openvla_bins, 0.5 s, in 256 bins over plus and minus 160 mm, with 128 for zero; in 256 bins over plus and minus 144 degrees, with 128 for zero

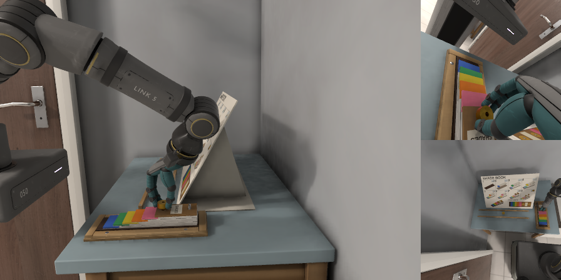R -102 134 672, 3 98 20, -79 -11 61, 18, tips 13 22 104, 20 53 106, 5 54 105. Base. Camera 1101, -3 -98 -20

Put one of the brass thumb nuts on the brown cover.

129 128 129 129 177 138 10 128 130 128 128 128 128 128 127 128 128 128 128
